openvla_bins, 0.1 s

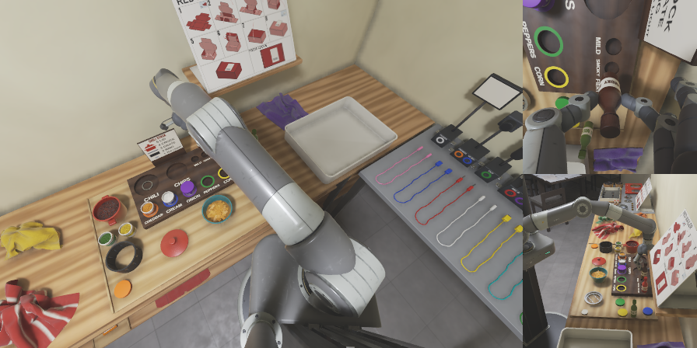R -286 -168 962, 11 46 88, -54 -72 44, 31, tips 0 -28 176, 30 95 176, 0 26 178, -30 98 176. Base. Camera 923, 0 -51 -86

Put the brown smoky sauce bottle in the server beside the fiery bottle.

128 130 133 128 129 128 26 128 128 128 128 128 128 128 128 128 128 128 128 128 128 128
